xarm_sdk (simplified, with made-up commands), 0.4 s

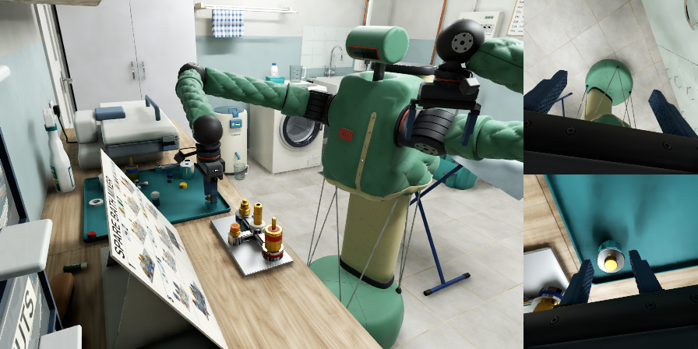R 718 -140 906, 0 0 -100, -29 -96 0, 49. L 416 361 1157, -1 0 -100, 50 -86 0, 110. Base. Camera 1226 622 1384, -63 -66 -41, -73 68 2
right.set_servo_cartesian([718.2, -140.2, 906.0, 179.8, 0.2, -17.0])
right.set_gripper_position(377)
left.set_servo_cartesian([416.4, 361.1, 1156.9, -179.9, 0.4, 30.2])
left.set_gripper_position(850)
base.move(0.0, 0.0, 0.0)

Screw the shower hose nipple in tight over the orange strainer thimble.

right.set_servo_cartesian([717.6, -140.2, 890.4, 180.0, -0.2, -17.1])
left.set_servo_cartesian([416.3, 361.2, 1156.7, -179.8, 0.3, 30.2])
